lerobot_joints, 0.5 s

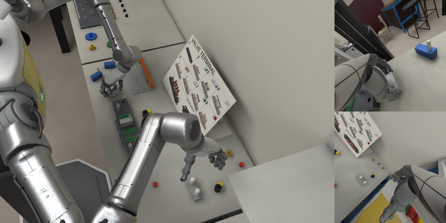R joints 33 85 -24 128 71 -84 32, 538 -433 370, -17 -26 -95, 95 20 -23, 104, tips 9 -10 133, 25 112 135, 6 113 135, -11 113 131. L joints 64 54 -101 112 105 -64 -110, 392 236 30, 0 0 -100, 98 20 0, 55, tips 13 -14 134, 26 -85 135, 7 -85 135, -11 -43 71. Torso joints 840. Base. Camera 295 -797 1221, 21 56 -80, 95 -32 2
{"right_j1.pos": 33.3, "right_j2.pos": 85.1, "right_j3.pos": -23.7, "right_j4.pos": 127.9, "right_j5.pos": 70.9, "right_j6.pos": -83.9, "right_j7.pos": 32.2, "right_grip.pos": 100, "right_thumb_x.pos": 8.7, "right_thumb_y.pos": -10.1, "right_thumb_z.pos": 133.0, "right_index_x.pos": 24.9, "right_index_y.pos": 112.4, "right_index_z.pos": 134.9, "right_middle_x.pos": 6.5, "right_middle_y.pos": 112.8, "right_middle_z.pos": 135.3, "right_ring_x.pos": -11.4, "right_ring_y.pos": 113.2, "right_ring_z.pos": 131.3, "left_j1.pos": 64.1, "left_j2.pos": 54.2, "left_j3.pos": -100.6, "left_j4.pos": 112.3, "left_j5.pos": 104.9, "left_j6.pos": -63.5, "left_j7.pos": -109.5, "left_grip.pos": 53, "left_thumb_x.pos": 12.6, "left_thumb_y.pos": -14.0, "left_thumb_z.pos": 134.1, "left_index_x.pos": 25.7, "left_index_y.pos": -85.3, "left_index_z.pos": 135.5, "left_middle_x.pos": 6.9, "left_middle_y.pos": -85.2, "left_middle_z.pos": 135.3, "left_ring_x.pos": -11.0, "left_ring_y.pos": -43.4, "left_ring_z.pos": 70.7, "t1.pos": 839.7, "forward.pos": 0.0, "left.pos": 0.0, "turn_left.pos": 0.0}

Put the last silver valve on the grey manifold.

{"right_j1.pos": 33.3, "right_j2.pos": 85.1, "right_j3.pos": -23.7, "right_j4.pos": 127.9, "right_j5.pos": 70.9, "right_j6.pos": -83.9, "right_j7.pos": 32.2, "right_grip.pos": 100, "right_thumb_x.pos": 8.8, "right_thumb_y.pos": -9.9, "right_thumb_z.pos": 133.1, "right_index_x.pos": 24.9, "right_index_y.pos": 112.2, "right_index_z.pos": 134.9, "right_middle_x.pos": 6.5, "right_middle_y.pos": 112.7, "right_middle_z.pos": 135.4, "right_ring_x.pos": -11.4, "right_ring_y.pos": 113.0, "right_ring_z.pos": 131.4, "left_j1.pos": 64.7, "left_j2.pos": 54.8, "left_j3.pos": -100.4, "left_j4.pos": 113.3, "left_j5.pos": 105.2, "left_j6.pos": -63.9, "left_j7.pos": -109.1, "left_grip.pos": 37, "left_thumb_x.pos": 13.9, "left_thumb_y.pos": -33.7, "left_thumb_z.pos": 131.9, "left_index_x.pos": 24.4, "left_index_y.pos": -74.6, "left_index_z.pos": 134.3, "left_middle_x.pos": 6.9, "left_middle_y.pos": -75.9, "left_middle_z.pos": 133.2, "left_ring_x.pos": -11.0, "left_ring_y.pos": -43.5, "left_ring_z.pos": 65.1, "t1.pos": 839.7, "forward.pos": 0.2, "left.pos": 0.0, "turn_left.pos": 0.0}
